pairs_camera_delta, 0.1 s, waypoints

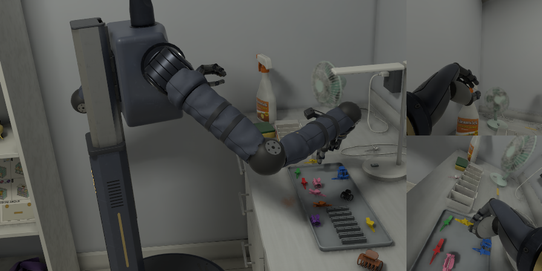R 366 71 1536, -17 89 41, 11 -40 91, 0, tips 15 36 125, 16 54 126, 7 44 67, -10 42 60, -22 41 55. L 69 -218 1820, 98 12 -13, -13 99 -9, 15, tips 15 -32 124, 21 -62 125, 4 -62 125, -13 -62 121, -28 -64 109. Base. Camera 753, -8 -92 -39

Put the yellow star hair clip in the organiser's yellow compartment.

R: position x=-83 y=-62 z=+60 rotation rx=-1.7 ry=+5.3 rz=-17.1 thumb thumb_x=+1 thumb_y=+6 thumb_z=-2 index index_x=+1 index_y=-6 index_z=-2 middle middle_x=+0 middle_y=+0 middle_z=+0 ring ring_x=+0 ring_y=+0 ring_z=-1 little little_x=+1 little_y=-1 little_z=+0 | L: position x=+0 y=+0 z=+0 grip=+1 thumb thumb_x=+1 thumb_y=+0 thumb_z=+0 middle middle_x=+0 middle_y=+0 middle_z=+0 ring ring_x=+0 ring_y=+0 ring_z=+1 little little_x=+0 little_y=+0 little_z=+0 | base forward=+0 left=+0 turn_left=+0.0
